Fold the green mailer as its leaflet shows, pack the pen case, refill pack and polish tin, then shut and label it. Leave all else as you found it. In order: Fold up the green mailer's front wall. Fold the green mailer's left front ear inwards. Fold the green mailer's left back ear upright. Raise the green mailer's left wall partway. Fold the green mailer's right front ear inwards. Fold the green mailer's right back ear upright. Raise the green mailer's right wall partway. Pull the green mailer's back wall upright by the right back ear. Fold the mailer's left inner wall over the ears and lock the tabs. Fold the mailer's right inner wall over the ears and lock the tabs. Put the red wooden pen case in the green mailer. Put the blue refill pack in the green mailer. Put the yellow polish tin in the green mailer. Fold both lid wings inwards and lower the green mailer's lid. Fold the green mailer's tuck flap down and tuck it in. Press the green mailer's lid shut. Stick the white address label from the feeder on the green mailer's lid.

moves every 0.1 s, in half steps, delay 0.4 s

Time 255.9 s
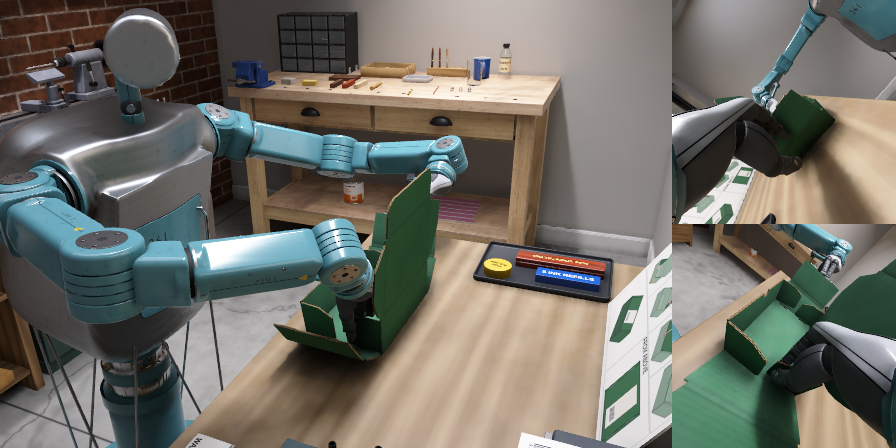C524 R500630451491599505548500587000t517539624i517550625m506546561e428578405 L529620515483582445546556569020t515478625i515429625m506456574e492602593

L486500469493500506500i500497501
L491500479i499495501
Li499490502
Li498489502
L500506494i498488502
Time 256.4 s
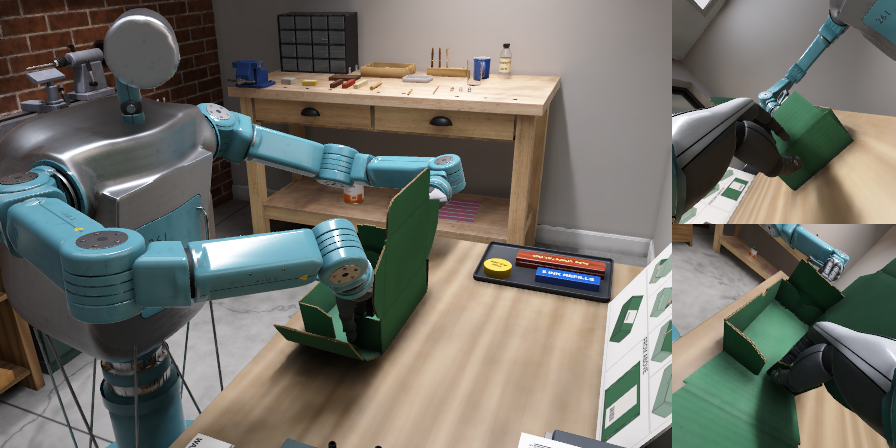C524 R500630452491599505548500587000t517539624i517550625m506546561e428578405 L523619504471574439539567563017t515478625i516434625m506457574e493607587

Li498488501
Li498488501
Li498489501
hold
Li499495500
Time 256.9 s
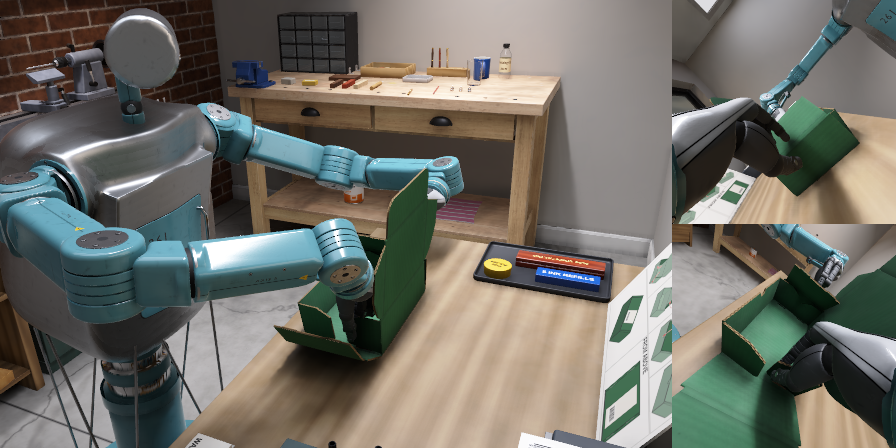C524 R500630451491599505549500587000t517539624i517550625m506546561e428578405 L522619503471573438538568562019t515478625i516432625m506456574e492608587

Li500498500
Li500500499
L494504498503498499500i500501500
L477506498503490499500i500502500
L468506494505488498500i500503500
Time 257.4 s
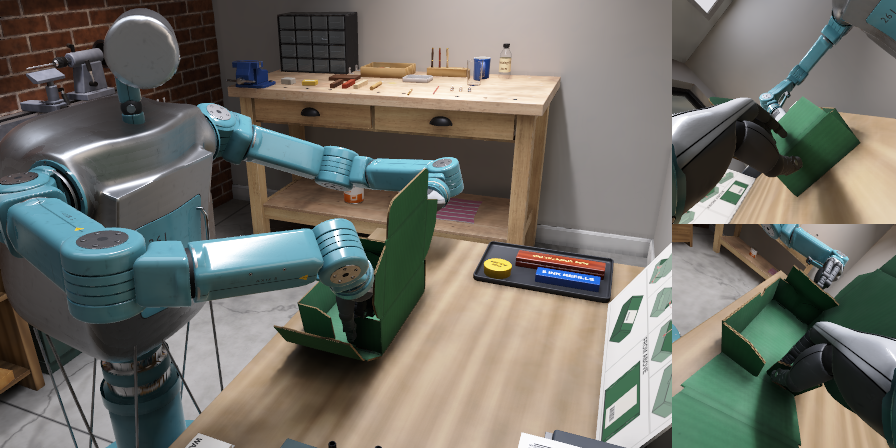C524 R500630451491599505548500587000t517539624i517550625m506546561e428578405 L521619502471573438538568562023t515478625i514423626m506456574e492608587

L477506487510494495500i501504500
L488508480518498492500
L490508477526500489500i501503500
L490508477534498485500
L493510480540498481500i501502500
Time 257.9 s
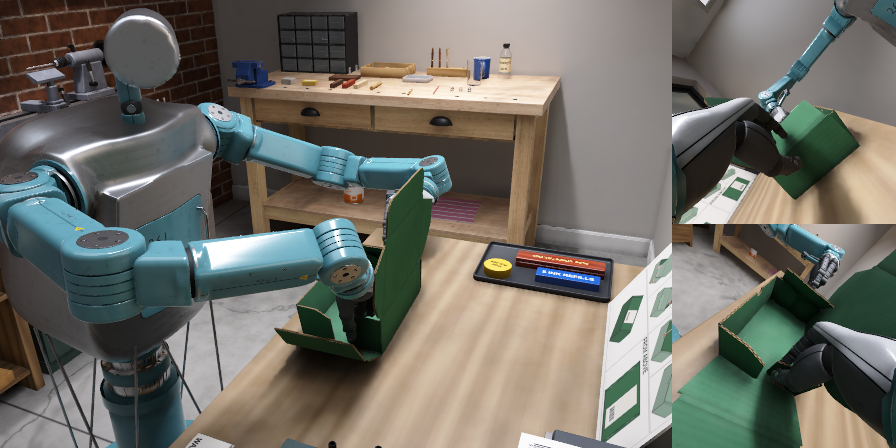C524 R500630451491599505548500587000t517539624i517550625m506546561e428578405 L517619501476575438535566566022t515478625i514425626m506457574e490609592

L495514485545498479500i500502500e522448483
L496516488547498480500
L498516489547498478500
L498518489549496478500
L499518491547496478500
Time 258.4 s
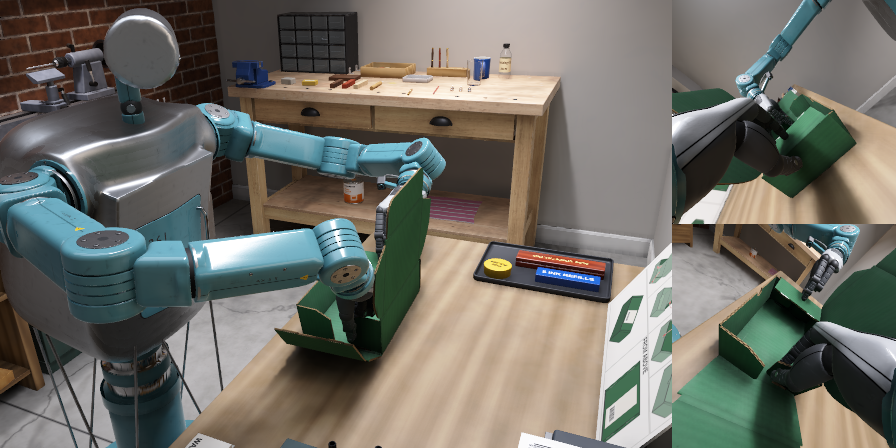C524 R500630451491599505548500587000t517539624i517550625m506546561e428578405 L515621497487591461541541582021t515478625i515428625m506457574e493603591

L500516494542498480500
L501514496534498485500
L503510499518498492500
L504506501
hold
